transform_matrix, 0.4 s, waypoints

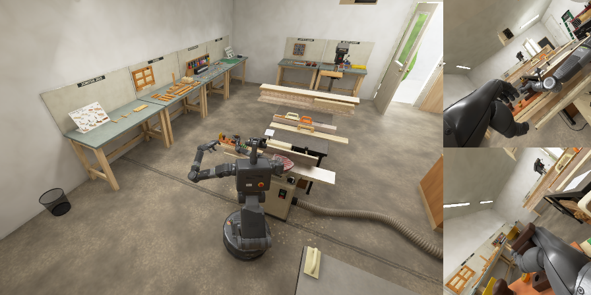R 778 102 959, 75 65 10, 64 -76 12, 0, tips 15 50 119, 22 53 126, 5 38 118, -13 47 122, -27 47 108. L 497 294 1012, 43 -45 -78, -54 56 -62, 58, tips 15 -10 124, 21 -83 125, 4 -83 125, -12 -84 121, -28 -85 110. Base. Camera -1240 303 2289, 80 -2 -59, -4 -100 -1
right matrix: -0.156 0.642 0.751 0.778 0.021 -0.758 0.652 0.102 0.988 0.117 0.105 0.959; gripper: 0.000; thumb: 0.015 0.050 0.119; index: 0.022 0.053 0.126; middle: 0.005 0.038 0.118; ring: -0.013 0.047 0.122; little: -0.027 0.047 0.108
left matrix: -0.721 -0.544 0.429 0.497 -0.693 0.561 -0.452 0.294 0.005 -0.623 -0.782 1.012; gripper: 0.058; thumb: 0.015 -0.010 0.124; index: 0.021 -0.083 0.125; middle: 0.004 -0.083 0.125; ring: -0.012 -0.084 0.121; little: -0.028 -0.085 0.110
base: 0.000 0.000 0.000

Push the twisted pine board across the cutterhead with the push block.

right matrix: -0.196 0.641 0.742 0.771 -0.049 -0.762 0.646 0.100 0.979 0.090 0.181 0.953; thumb: 0.015 0.048 0.119; index: 0.023 0.055 0.125; middle: 0.005 0.042 0.118; ring: -0.013 0.050 0.122; little: -0.027 0.050 0.108
left matrix: -0.721 -0.544 0.429 0.497 -0.693 0.563 -0.451 0.294 0.004 -0.622 -0.783 1.011; middle: 0.004 -0.083 0.126; ring: -0.012 -0.084 0.122
